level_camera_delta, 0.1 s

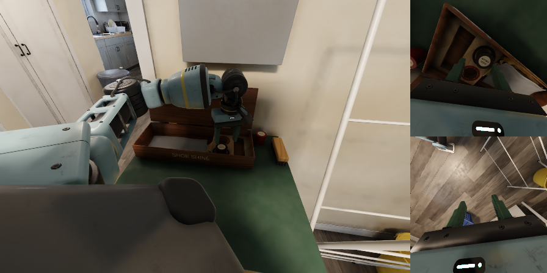R 367 298 -206, 0 100 0, 64 -1 77, 58. L 77 360 472, -3 100 4, -97 -2 -24, 59. Base. Head 61 36. Camera 448, 0 59 80, 100 0 0

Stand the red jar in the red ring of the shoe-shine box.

R501500500 L544491524513486509500 B500500500 E499500
